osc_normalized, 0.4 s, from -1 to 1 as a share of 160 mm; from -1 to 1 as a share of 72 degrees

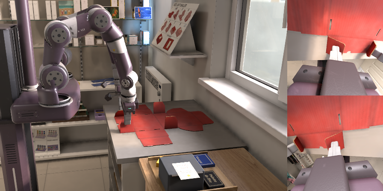R 360 -89 49, 0 25 -97, 3 -97 -25, 0. L 356 75 49, 1 -24 -97, 3 -97 25, 0. Base. Camera 178 -1361 598, 19 93 -31, 98 -20 1

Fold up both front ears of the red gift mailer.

[0.000, 0.118, -0.175, -0.009, 0.002, -0.001, 1.00, 0.002, -0.115, -0.176, 0.002, 0.001, 0.002, 1.00, 0.000, 0.000, 0.000]
